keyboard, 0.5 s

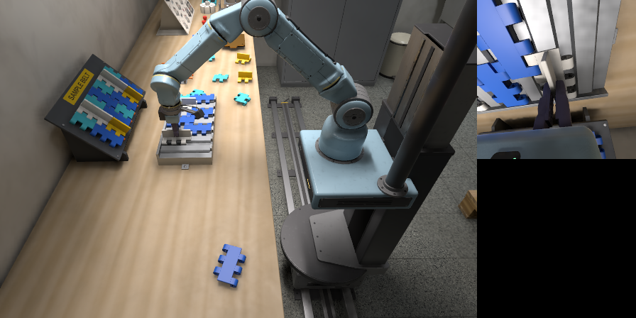R -217 664 847, 1 100 -1, 2 -1 -100, 5. Base. Camera 738, -1 68 73, 100 1 0

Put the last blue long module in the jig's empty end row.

> z61
